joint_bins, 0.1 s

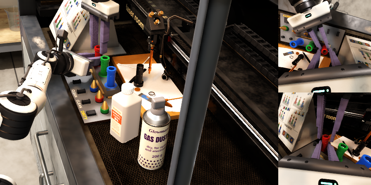R joints 68 -15 -100 76 -1 -37 -100, 449 359 56, 51 80 -32, 84 -54 0, 24. L joints 108 65 -104 101 -82 91 81, 448 358 99, 0 0 -100, -71 70 0, 36. Torso joints 284. Base. Camera 559 -793 726, 2 82 -57, 100 3 8

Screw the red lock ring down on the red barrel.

128 128 128 128 128 128 128 19 127 128 129 128 128 128 164 72 128 128 128 128
